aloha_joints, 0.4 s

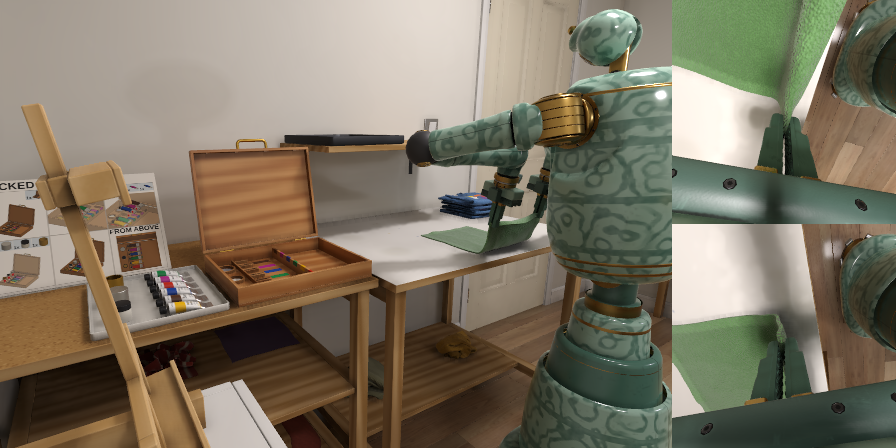R joints 58 40 -75 142 100 -134 51, 321 -139 114, 21 0 -98, -98 0 -21, 5. L joints 85 30 -101 137 95 -111 56, 317 92 112, 20 0 -98, -98 0 -20, 5. Torso joints 331. Base. Camera -478 1142 397, 83 -51 -23, -52 -85 0
[1.477, 0.516, -1.761, 2.398, 1.657, -1.935, 0.972, 0.04, 1.017, 0.700, -1.302, 2.477, 1.747, -2.345, 0.885, 0.04, 0.331, 0.000, 0.000, 0.000]

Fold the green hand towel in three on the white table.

[1.479, 0.514, -1.764, 2.403, 1.656, -1.938, 0.981, 0.05, 1.019, 0.701, -1.306, 2.482, 1.747, -2.348, 0.893, 0.04, 0.331, 0.029, 0.000, 0.001]
